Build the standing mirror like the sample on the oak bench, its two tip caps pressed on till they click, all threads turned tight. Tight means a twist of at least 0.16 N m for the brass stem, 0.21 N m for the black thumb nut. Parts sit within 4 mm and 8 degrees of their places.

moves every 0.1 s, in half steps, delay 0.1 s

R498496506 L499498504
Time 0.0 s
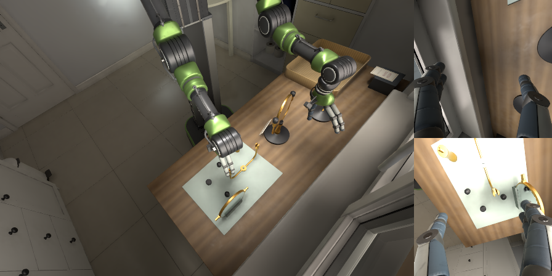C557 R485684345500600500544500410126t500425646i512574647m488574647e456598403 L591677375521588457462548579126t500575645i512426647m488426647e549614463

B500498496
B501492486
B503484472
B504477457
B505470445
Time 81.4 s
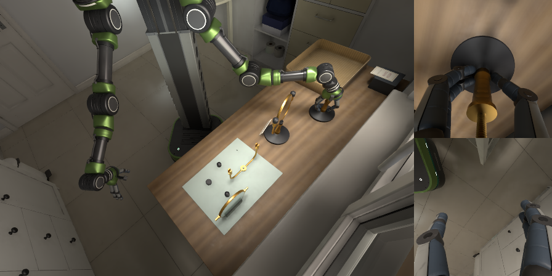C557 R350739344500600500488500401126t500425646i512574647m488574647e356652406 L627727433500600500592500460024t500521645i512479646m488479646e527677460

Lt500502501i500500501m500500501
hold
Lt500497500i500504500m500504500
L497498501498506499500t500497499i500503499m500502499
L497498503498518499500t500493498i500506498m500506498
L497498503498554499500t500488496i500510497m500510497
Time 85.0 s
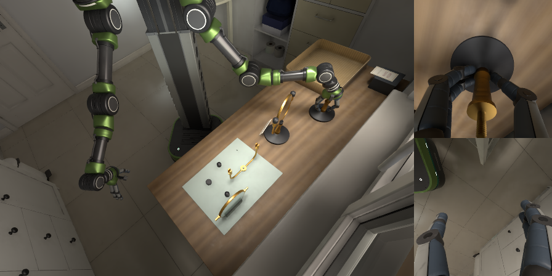C557 R350739344500600500489500401126t500425646i512574647m488574647e356652406 L627727433500600500591500458023t500520645i512480646m488480646e527677460

L497500503500590500500t500486495i500510497m500511497
L497498503500616500500
L496498501500626500500t500486495
L497498503497628501500
L495498502497630501500t500487495
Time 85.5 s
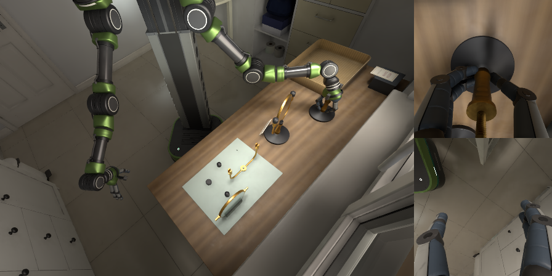C557 R350739344500600500488500401126t500425646i512574647m488574647e356652406 L627727432500600501543501410018t500519644i512483645m488483646e535671463

L497498503497630501500
L495496502497624501500t500490497i500506498m500506498
L495496502497594501500t500497499i500502499m500502499
L499498502500496500500t500501500i500499500m500499500
Lt500502500i500498500m500497500
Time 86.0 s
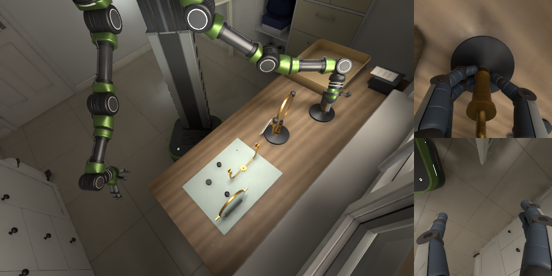C557 R350739344500600500488500401126t500425646i512574647m488574647e356652406 L626727433500600501465500406021t500521645i512482646m488483646e548657462

Lt500502500i500497500m500496500
hold
hold
L497498501498500499500
L496496501498494499500m500498500
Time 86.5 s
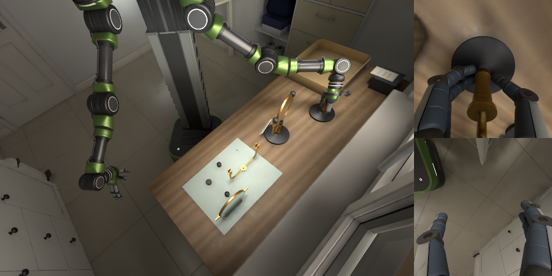C557 R350739344500600500489500401126t500425646i512574647m488574647e356651406 L627727433500600501480501402026t500522645i512479646m488479646e545661462

L497496501498460499500t500501500i500499500
L497498501500422500500i500498501m500498501
L497498501500392500500t500502501
L497498501498390499500
L499496502499420497500t500501500i500499500
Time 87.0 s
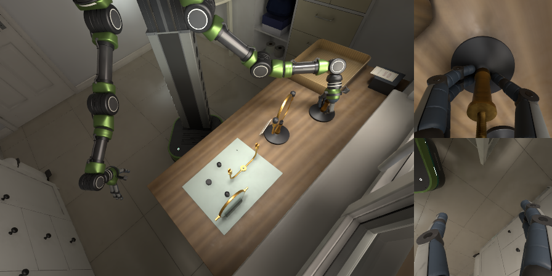C557 R350739344500600500488500401126t500425646i512574647m488574647e356651406 L627727432500600501525501403030t500524645i512477646m488477647e535671463

L499498502499458497500
hold
Lt500499500m500501500
Lt500496499i500503499m500504499
Lt500498500i500502500m500502500
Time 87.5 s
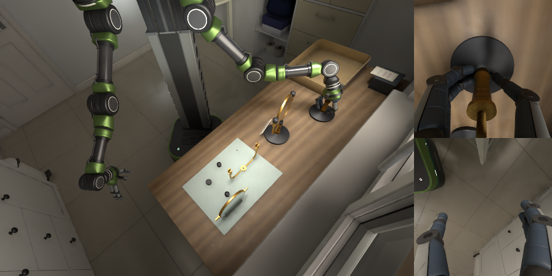C557 R350739344500600500488500401126t500425646i512574647m488574647e356651406 L627727432501600500550500414030t500524645i512477646m488477647e532673462

Lt500496499i500503499m500504499
Lt500501501i500500501m500499501
hold
hold
Lm500499500
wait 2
L499498502499500502500
Lt500495500i500505500m500504500
L499498504t500494500i500506500m500505500
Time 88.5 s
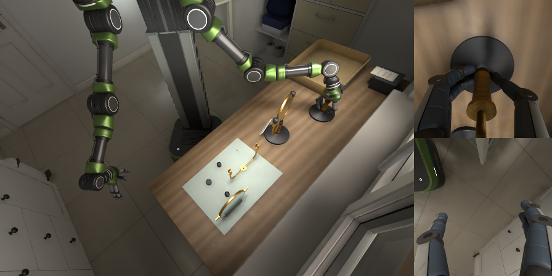C557 R350739344500600500488500401126t500425646i512574647m488574647e356651406 L627727432500600500550500413026t500522646i512479647m488479647e533673462

Lt500494500m500505500
Lt500499499i500507499m500502500
Li500507499m500500499
Li500507499
Li500507499
Lt500499500i500507499
Li500508499
hold
Li500509498m500499500
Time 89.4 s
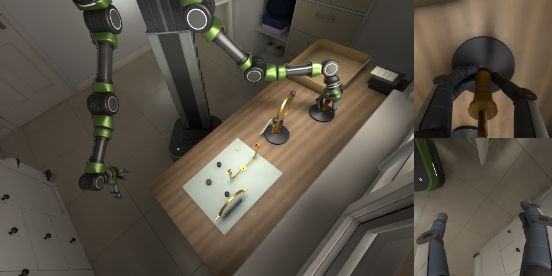C557 R350739344500600500489500401126t500425646i512574647m488574647e356651406 L626726433500600501550501413023t500522646i512484648m488481646e533673463

Li500509498
hold
Li500509498
hold
Li500510498
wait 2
Lt500486495i500514494m500508498
Lt500475488i500523489m500517494
L498502499498504499500t500467482i500529485m500523490
L498502499498514499500i500529485m500521491
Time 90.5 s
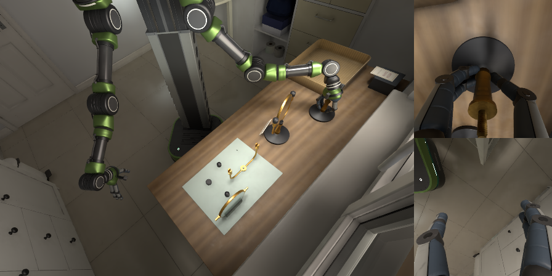C557 R350739344500600500488500401126t500425646i512574647m488574647e356651406 L627727433500600501550501413017t500519645i512486647m488484645e533673462

L497500501498524499500t500470484
L497500501498534499500
L497500501498538499500
L497500501497538501500
L497500501497538501500
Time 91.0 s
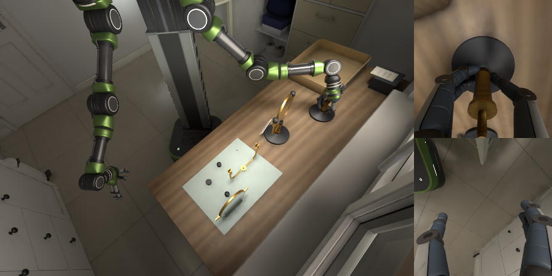C557 R350739344500600500488500401126t500425646i512574647m488574647e356651406 L627727433500600501530501405016t500519645i512485647m488485645e536670463

L497500501497540501500
L497500501498538499500
L497500501498528499500
hold
hold
